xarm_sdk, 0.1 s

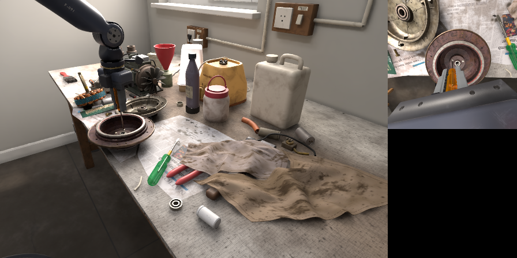R 584 48 123, 0 0 -100, 31 -95 0, 19. Base. Camera 348 -702 461, 50 71 -49, 82 -58 0
arm.set_servo_cartesian([584.4, 47.9, 122.8, 179.9, -0.1, 18.3])
arm.set_gripper_position(148)
base.move(0.0, 0.0, 0.0)

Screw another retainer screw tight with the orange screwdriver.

arm.set_servo_cartesian([584.0, 48.6, 119.3, 180.3, -0.2, 17.9])
arm.set_gripper_position(1)
base.move(0.1, 0.0, 0.0)
